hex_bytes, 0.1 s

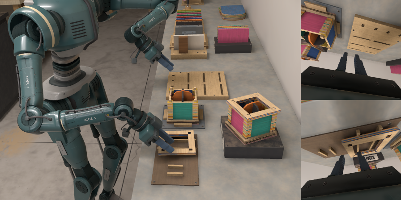R 21 721 907, 69 73 -3, 5 0 100, 39. L 46 616 1311, 70 71 -7, 10 0 100, 22. Base. Camera 758, -3 51 86, 100 6 0

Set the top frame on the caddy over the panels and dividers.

81C802835800800800A61800800800800800800CD4800800800
